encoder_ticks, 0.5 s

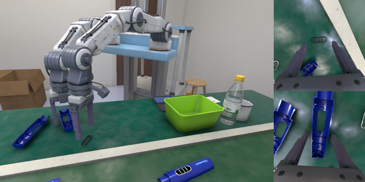R joints -21 82 36 0 62 -39, 845 31 17, 0 0 -100, -87 50 0, 62. L joints -1 75 44 0 61 -73, 878 179 53, 0 0 -100, 96 28 0, 68. Torso joints 708. Camera 1181 545 389, -80 -45 -39, -50 86 4
1809,2986,2453,2045,2753,1605,62,2041,2902,2553,2047,2738,1216,68,708

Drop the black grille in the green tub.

1831,2797,2753,2045,2642,1584,62,2042,2948,2530,2048,2714,1215,68,708
